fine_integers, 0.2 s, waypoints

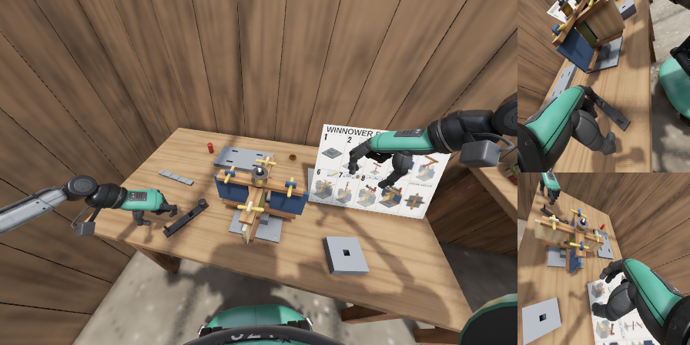R 381 -281 291, 0 1 -100, 76 64 0, 50, tips 15 14 124, 24 79 125, 6 79 125, -10 40 66, -22 39 59. L 414 292 78, 0 0 -100, -33 94 0, 37, tips 15 -10 117, 15 -80 114, 6 -44 75, -10 -40 66, -21 -39 60. Base. Head -3 41. Camera 123 -5 591, 68 -4 -73, -6 -100 1
38100,-28104,29147,-13234,-28467,-77,4992,1472,1440,12396,2381,7934,12522,612,7930,12488,-974,3985,6602,-2150,3925,5934,41437,29212,7791,-5211,30949,25,3698,1534,-991,11698,1546,-8024,11369,619,-4353,7461,-988,-4004,6642,-2091,-3924,5961,0,0,0,-591,7236

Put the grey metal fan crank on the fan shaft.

38111,-28107,29142,-13233,-28466,-77,4981,1477,1440,12397,2378,7943,12521,609,7935,12485,-978,3977,6602,-2132,3925,5937,41912,28584,7059,-2630,31274,20,3058,1534,-1391,10798,1546,-7724,10769,663,-4371,7459,-991,-4005,6638,-2065,-3925,5978,2,-6,-3,-587,7237
